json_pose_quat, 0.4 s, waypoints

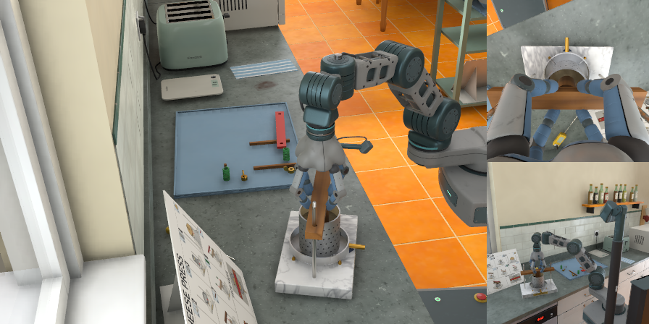R 550 342 1089, 1 0 -100, 82 57 1, 50, tips 0 -35 156, 34 0 156, 0 34 156, -34 0 156. Base. Camera 664 1515 1927, 4 -85 -53, -100 -1 -6
{"arm": {"position": [0.550, 0.342, 1.089], "rotation": [0.004, 0.464, 0.886, 0.004], "gripper": 0.050, "thumb": [0.000, -0.035, 0.156], "index": [0.034, 0.000, 0.156], "middle": [0.000, 0.034, 0.156], "ring": [-0.034, 0.000, 0.156]}, "base": [0.000, 0.000, 0.000]}

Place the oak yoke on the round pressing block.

{"arm": {"position": [0.549, 0.342, 1.090], "rotation": [0.003, 0.463, 0.886, 0.004], "gripper": 0.048, "thumb": [0.000, -0.036, 0.156], "index": [0.036, 0.000, 0.156], "middle": [0.000, 0.036, 0.156]}}
